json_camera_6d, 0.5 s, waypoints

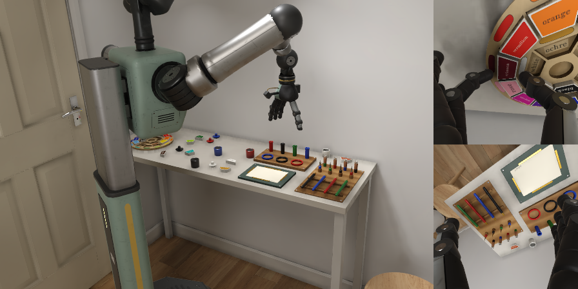R 266 -90 1570, 6 92 38, -48 -31 82, 126, tips 0 -75 145, 23 74 147, 0 74 147, -23 74 147. L -299 -79 2246, -9 86 51, -57 37 -73, 34, tips 0 27 145, 23 -84 142, 0 -25 147, -23 -92 138. Base. Camera 797, -6 -92 -38
{"right": {"position": [0.266, -0.090, 1.570], "rotation": [-0.875, 0.232, -0.425, -0.480, -0.305, 0.822], "gripper": 0.126, "thumb": [0.000, -0.075, 0.145], "index": [0.023, 0.074, 0.147], "middle": [0.000, 0.074, 0.147], "ring": [-0.023, 0.074, 0.147]}, "left": {"position": [-0.299, -0.079, 2.246], "rotation": [0.819, 0.350, -0.454, -0.567, 0.375, -0.734], "gripper": 0.034, "thumb": [0.000, 0.027, 0.145], "index": [0.023, -0.084, 0.142], "middle": [0.000, -0.025, 0.147], "ring": [-0.023, -0.092, 0.138]}, "base": [0.000, 0.000, 0.000]}

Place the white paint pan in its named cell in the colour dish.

{"right": {"position": [0.266, -0.090, 1.569], "rotation": [-0.875, 0.232, -0.425, -0.480, -0.306, 0.822], "gripper": 0.126, "thumb": [0.000, -0.075, 0.145], "index": [0.023, 0.074, 0.147], "middle": [0.000, 0.074, 0.147], "ring": [-0.023, 0.074, 0.147]}, "left": {"position": [-0.234, -0.088, 2.162], "rotation": [0.347, 0.522, -0.779, -0.937, 0.218, -0.272], "gripper": 0.037, "thumb": [0.000, 0.028, 0.145], "index": [0.023, -0.102, 0.130], "middle": [0.000, -0.027, 0.147], "ring": [-0.023, -0.102, 0.130]}, "base": [0.000, 0.000, 0.000]}
